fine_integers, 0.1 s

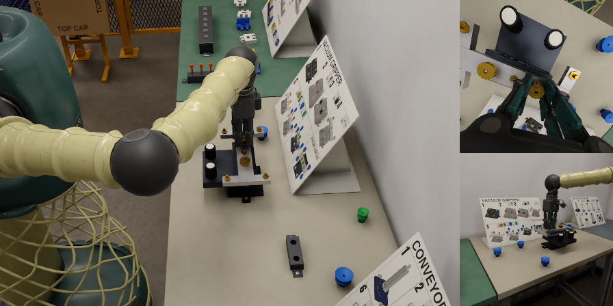R 656 8 133, 0 0 -100, -23 97 0, 25. Camera 728 -1095 1017, -7 76 -65, 100 7 -3
65639,816,13307,-3581,31196,3,2502

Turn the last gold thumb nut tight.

65659,786,13290,3581,31201,3,0
